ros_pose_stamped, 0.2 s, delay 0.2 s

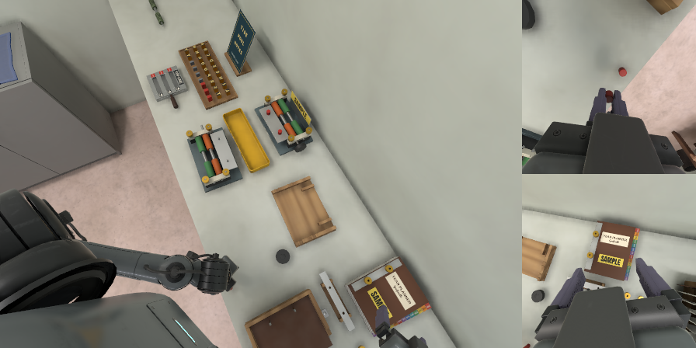R 331 -300 202, 57 0 -82, 0 -100 0, 94. L 122 115 67, 0 0 -100, -100 1 0, 15. Base. Head 42 69. Camera 202 37 902, 27 24 -93, 66 -75 0
right_pose: {position: {x: 0.3305, y: -0.3000, z: 0.2017}, orientation: {x: 0.954, y: 0.000, z: 0.300, w: 0.001}}
right_gripper: {position: 0.0940}
left_pose: {position: {x: 0.1219, y: 0.1149, z: 0.0671}, orientation: {x: 0.705, y: -0.709, z: 0.000, w: 0.001}}
left_gripper: {position: 0.0145}
base: {forward: 0.0000, left: 0.0000, turn_left: 0.000}
head: {pan: 0.725, tilt: 1.200}

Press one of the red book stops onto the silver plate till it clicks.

right_pose: {position: {x: 0.3303, y: -0.3000, z: 0.2018}, orientation: {x: 0.954, y: 0.000, z: 0.300, w: 0.001}}
left_pose: {position: {x: 0.1719, y: 0.1671, z: 0.1180}, orientation: {x: 0.741, y: -0.672, z: 0.002, w: -0.002}}
left_gripper: {position: 0.0003}
